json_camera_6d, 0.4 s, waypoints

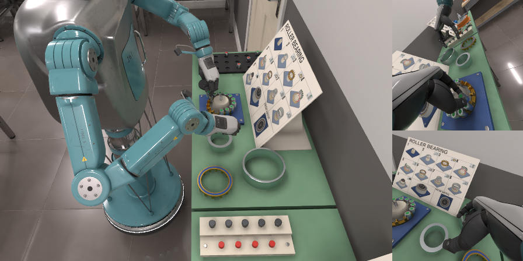R 84 3 880, 3 29 96, 100 -3 -3, 42, tips 15 7 124, 15 86 125, 7 44 74. L 50 -149 1070, 4 66 75, -49 -64 59, 5, tips 15 -31 124, 16 -58 125, 7 -45 63. Base. Camera 1637, -4 -66 -75
{"right": {"position": [0.084, 0.003, 0.880], "rotation": [-0.023, -0.958, 0.286, 0.999, -0.031, -0.026], "gripper": 0.042, "thumb": [0.015, 0.007, 0.124], "index": [0.015, 0.086, 0.125], "middle": [0.007, 0.044, 0.074]}, "left": {"position": [0.050, -0.149, 1.070], "rotation": [-0.870, 0.390, -0.301, -0.491, -0.643, 0.588], "gripper": 0.005, "thumb": [0.015, -0.031, 0.124], "index": [0.016, -0.058, 0.125], "middle": [0.007, -0.045, 0.063]}, "base": [0.000, 0.000, 0.000]}

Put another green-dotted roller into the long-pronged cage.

{"right": {"position": [0.084, 0.003, 0.880], "rotation": [-0.023, -0.958, 0.286, 0.999, -0.032, -0.026], "gripper": 0.042, "thumb": [0.015, 0.007, 0.124], "index": [0.015, 0.086, 0.125], "middle": [0.007, 0.044, 0.074]}, "left": {"position": [0.047, -0.136, 1.074], "rotation": [-0.870, 0.389, -0.302, -0.491, -0.641, 0.590], "gripper": 0.000, "thumb": [0.018, -0.056, 0.114], "index": [0.021, -0.034, 0.114], "middle": [0.007, -0.045, 0.063]}, "base": [0.000, 0.000, 0.000]}
